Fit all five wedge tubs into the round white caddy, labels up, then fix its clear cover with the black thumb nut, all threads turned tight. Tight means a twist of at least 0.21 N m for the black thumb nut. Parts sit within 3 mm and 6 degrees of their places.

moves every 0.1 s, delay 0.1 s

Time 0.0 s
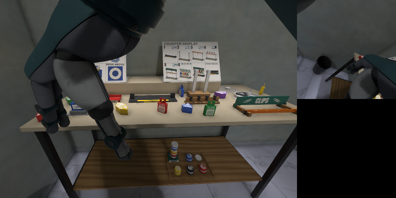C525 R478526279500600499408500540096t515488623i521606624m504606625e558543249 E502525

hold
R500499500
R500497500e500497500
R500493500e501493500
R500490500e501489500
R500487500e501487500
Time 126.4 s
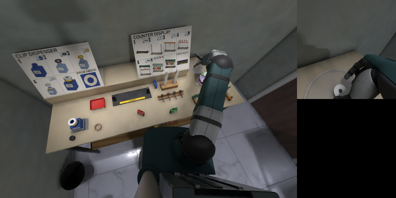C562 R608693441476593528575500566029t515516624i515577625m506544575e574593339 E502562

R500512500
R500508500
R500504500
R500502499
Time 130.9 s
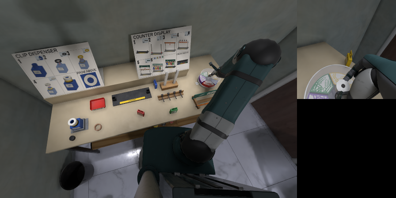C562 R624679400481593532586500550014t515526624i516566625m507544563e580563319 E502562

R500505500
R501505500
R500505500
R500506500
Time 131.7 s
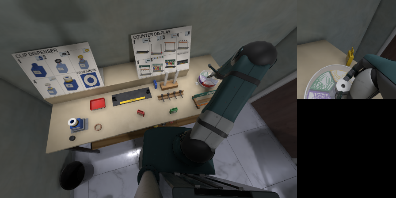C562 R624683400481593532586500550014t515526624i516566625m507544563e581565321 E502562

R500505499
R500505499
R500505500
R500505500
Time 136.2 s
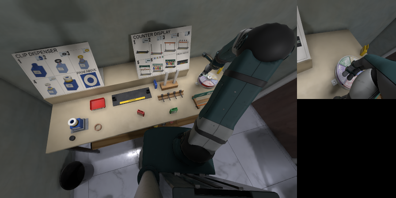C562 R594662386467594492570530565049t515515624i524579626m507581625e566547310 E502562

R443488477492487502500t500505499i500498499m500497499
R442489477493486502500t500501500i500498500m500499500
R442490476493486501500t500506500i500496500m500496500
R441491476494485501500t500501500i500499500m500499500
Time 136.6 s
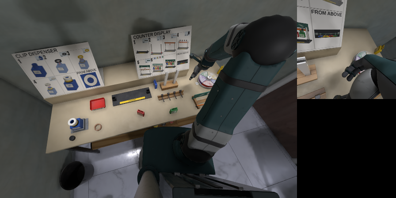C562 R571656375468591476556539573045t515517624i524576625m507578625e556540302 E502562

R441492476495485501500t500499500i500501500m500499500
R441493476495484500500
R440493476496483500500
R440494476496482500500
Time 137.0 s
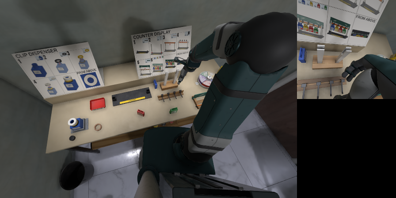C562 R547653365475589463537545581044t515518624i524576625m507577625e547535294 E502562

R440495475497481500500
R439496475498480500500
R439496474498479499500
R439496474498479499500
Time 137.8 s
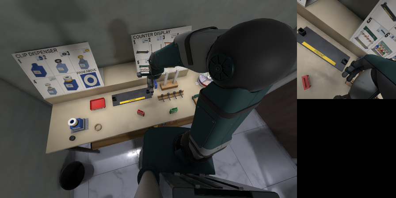C562 R499649343504587451485549586044t515517624i524577625m507577625e534532284 E502562

R439500472500479500500
R439501471501479501500
R439501471502480501500
R440502470502481501500
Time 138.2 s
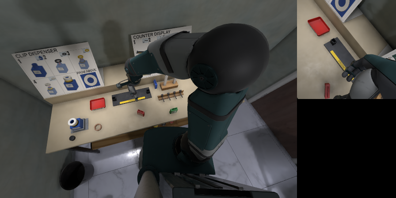C562 R475649332519587456459548577044t515517624i524577625m507577625e526533283 E502562

R440503470502481502500
R440504470502482502500
R441504470502483502500
R442505470502484503500
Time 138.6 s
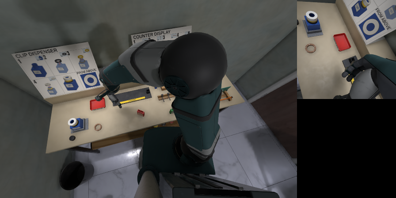C562 R450650321529589464438546564044t515517624i524577625m507577625e515536283 E502562

R442507470503485504500
R442509471503486505500
R443510471503487505500
R443511471503487505500
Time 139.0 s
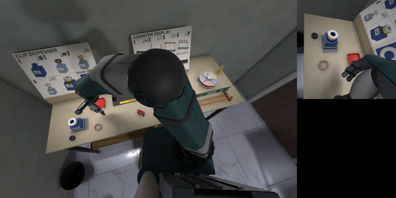C562 R426653309532591474423541550044t515517624i524577625m507577625e501541282 E502562

R444512471503488506500
R445515471503489507500
R446518472503489507500
R447521473503489508500
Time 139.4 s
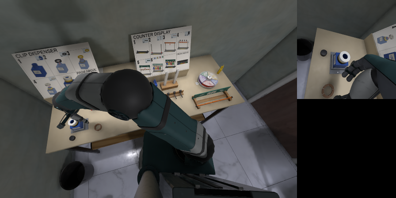C562 R403659298529594484413533536044t515517624i524577625m507577625e488550279 E502562

R448524473504490510500
R452530474504490511500
R456536476504490512500
R463544480504491513500
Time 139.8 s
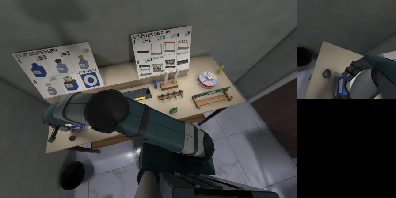C562 R381670288519598492405520523044t515517624i524577625m507577625e475563276 E502562

R472548484504493514500
R484541490504495512500
R493529495503497509500
R498516498
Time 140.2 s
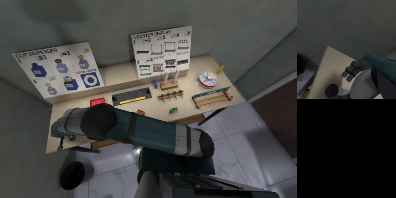C562 R371687283503600499401503514044t515517624i524577625m507577625e466577274 E502562

hold
hold
hold
R501505500
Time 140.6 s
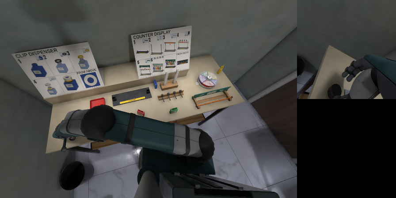C562 R370690283500600500401500514044t515517624i524577625m507577625e465579273 E502562

R501511500
R500515500
R500515500
R500512500
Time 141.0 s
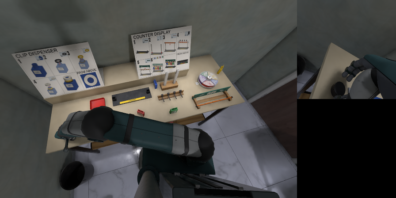C562 R370695283500600500401500514044t515517624i524577625m507577625e464582273 E502562

R500509500
hold
hold
hold
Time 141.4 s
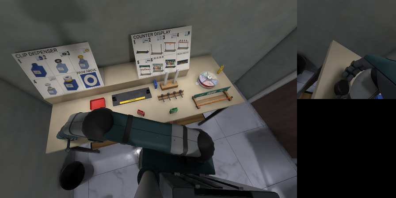C562 R370698283500600500401500514044t515517624i524577625m507577625e463585274 E502562

Rt500505500i500495500m500495500
hold
Ri500495500
Rt500504500i500495500m500495500
Ri500495500
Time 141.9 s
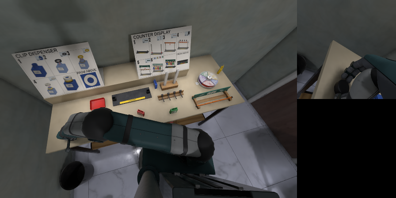C562 R370698283500600500401500514035t515521624i524571625m507572625e463585274 E502562

Rt500504500i500495500m500496500
Rt500504500i500495500m500495500
Rt500504500i500495500
Rt500499500i500499500m500495500
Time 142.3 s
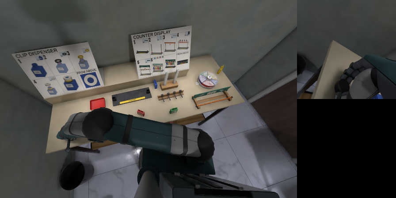C562 R370698283500600500401500514027t515525624i524566626m507567625e463585274 E502562

Rt500503499i499498499m500500499
Rt500508498i499497499m500499499
Rt501513497i499495498m500498498
Rm500496499
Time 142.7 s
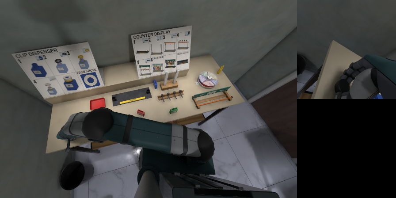C562 R370698283500600500401500514025t515525624i524565625m507566625e463585274 E502562

Rt501510498
hold
hold
R501494500m499495498
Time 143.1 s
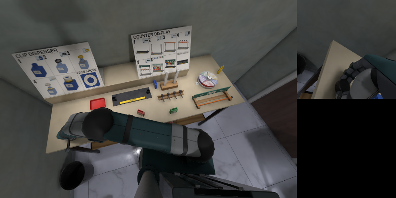C562 R370698283500600500401500514024t515526624i524565625m507566625e463585274 E502562

R502485500
R508470503500501499500
R516458508500502498500
R530461515499503495500
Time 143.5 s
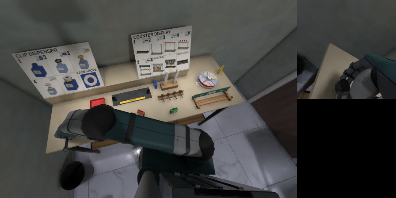C562 R373689284501600500401501515024t515526624i524565625m506566625e465579274 E502562

R543471521499505493500
R550480525498506491500
R553485526498506490500
R554489527498507491500
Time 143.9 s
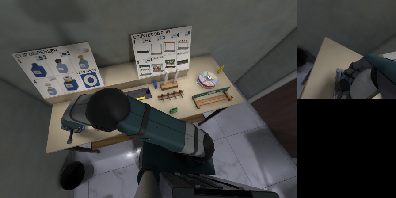C562 R391677292511599497403511522024t515526624i524565625m506566625e475563277 E502562

R554491528498508491500
R555492529497508491500
R555492529497509491500
R555493529497510491500
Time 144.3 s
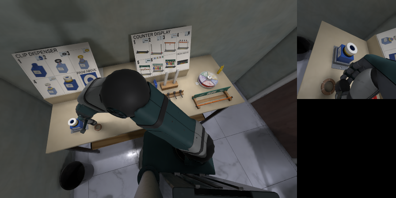C562 R415674303522597492408523532024t515526624i524565625m506566625e486552281 E502562

R555494529497510492500
R556495529497511492500
R556495529496512492500
R556496530496513493500
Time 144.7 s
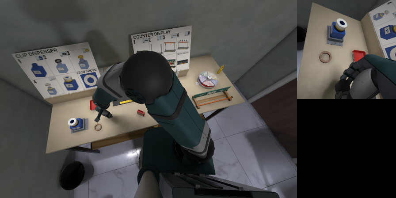C562 R438671314530594483418534545024t515526624i524565625m506566625e497545285 E502562

R557496530497513494500
R557496530497514495500
R557496530496515495500
R558497530497516496500
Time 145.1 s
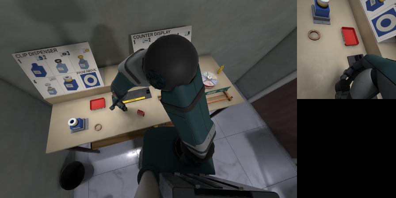C562 R461669325532590472431543559024t515526624i524565625m506566625e508541290 E502562

R558497530497517497500
R559497529497518497500
R559498529498518498500
R559498529499518499500
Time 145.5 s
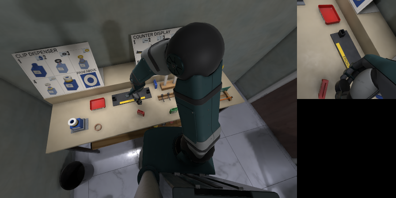C562 R485668336527588460450548572024t515526624i524565625m506566625e518538294 E502562

R560498529499519499500
R560498529499519500500
R560498528500519500500
R560498528502518500500
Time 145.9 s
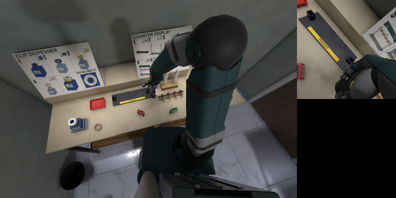C562 R509667348516587453472549582024t515526624i524565625m506566625e529537298 E502562

R560498527503518500500
R560499527503518500500
R561499527504517500500
R561500526505516500500
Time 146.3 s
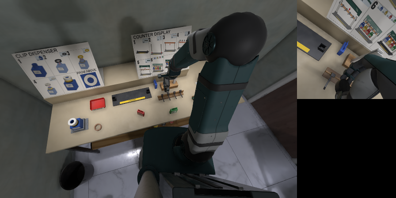C562 R532666359502589454495546589024t515526624i524565625m506566625e539538301 E502562

R561500526505515499500
R560500525506514499500
R560501525507513499500
R560501525508513498500
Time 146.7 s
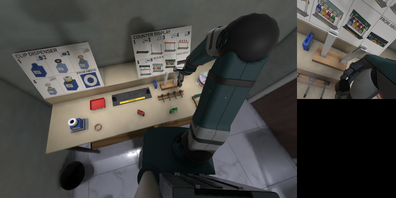C562 R556666370493592461516539591024t515526624i524565625m506566625e548540305 E502562

R560501525508512498500
R559502524509511497500
R559503524509510496500
R559504524509509496500
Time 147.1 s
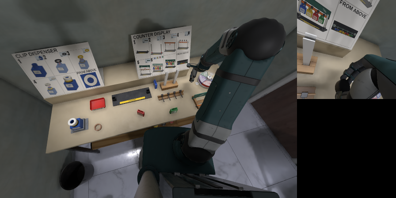C562 R580667381490596474532528590024t515526624i524565625m506566625e558544309 E502562

R559506524510509496500
R558508523510508495500
R557509523510508495500
R556513523510507494500
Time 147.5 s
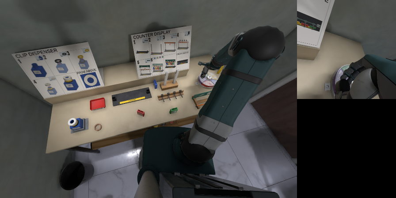C562 R604670392493599487545514588024t515526624i524565625m506566625e568551315 E502562

R552518521510506494500
R538520515507504495500
R521519508504502497500
R510512503
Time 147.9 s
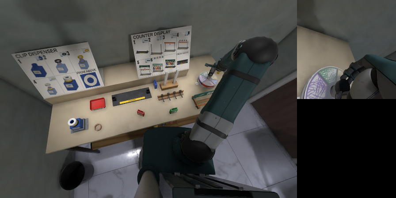C562 R622677400499600498552502585024t515526624i524565625m506566625e577561320 E502562

R504504500502501499500
R501500500
hold
hold
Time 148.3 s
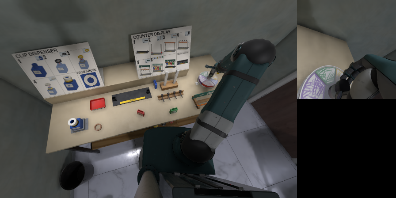C562 R623679401500600500553500585024t515526624i524565625m506566625e579564321 E502562

R500502500
R500503500
R500504500
R500504500t500510498i499496500
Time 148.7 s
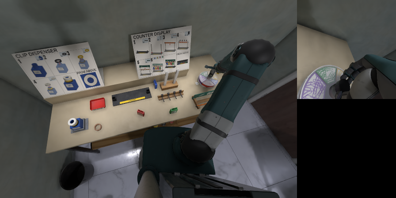C562 R623680401500600500553500585024t515526624i524565625m506566625e579564322 E502562

R500504500
R500504500
R500504500
R500503500
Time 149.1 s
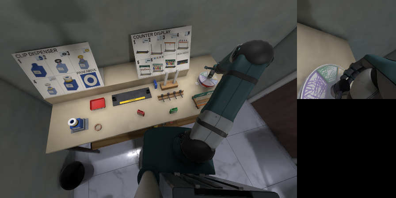C562 R623682401500600500553500585024t515526624i523565626m506566625e579565322 E502562

hold
hold
R500501500500502502500
R500501500501505503500
R501501500503507504500
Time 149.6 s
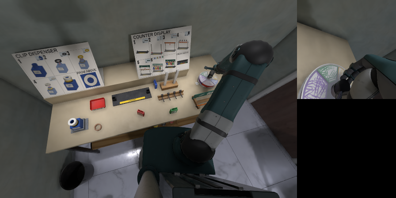C562 R623682401499600501554500584024t514526624i523565626m506566625e579566323 E502562

R501501499504509505500
R501501499504510506500
R501502499505510506500
R501502498505510505500
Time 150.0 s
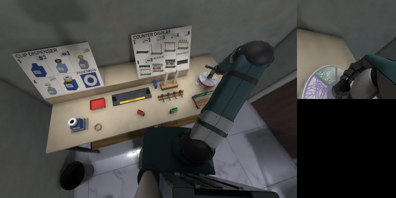C562 R623682401492600506564500577024t513526624i523565626m506566624e580566322 E502562

R501501498505510505500
R501502499504508504500
R501502499503505503500
hold
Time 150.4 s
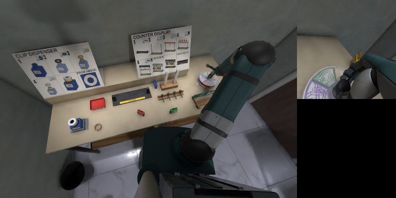C562 R624682401487598515574500568024t513526624i523565626m506566624e580566322 E502562

R500501499500501501500t502510498i500495498m501496499
hold
hold
R500501501500499499500t501507499i499496499m500497500
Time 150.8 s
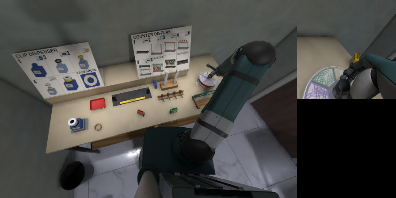C562 R624682401486598516575500566024t514527624i524565625m507566624e580565322 E502562

R500501502499498499500t500502500i499499500m500499500
R501501502498497498500t500499500i500501500m500501500
R501501503498496497500t500497500i500503500m500503500
R502501504498494497500t499496500i500506500m500506500
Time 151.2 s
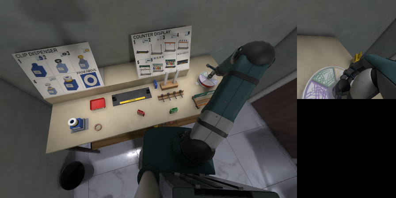C562 R624683401487598514573500569026t515524625i524565625m507566625e581566322 E502562

R502501505497493496500t500484499i500518500m500517500
R502501505497493496500t500471499i500527500m500525501
R502500505496492496500t501472498
R502500505496492495500t501488499
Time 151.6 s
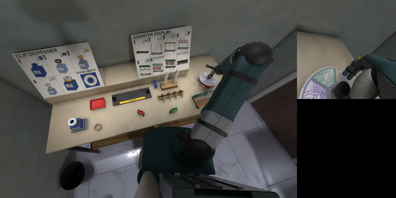C562 R625683403492599508566499575069t514503625i524588626m507587626e581567323 E502562

R502501505496492495500t500501500
R502501505496491495500t500505501
R502500504496492495500
R501500502498495497500
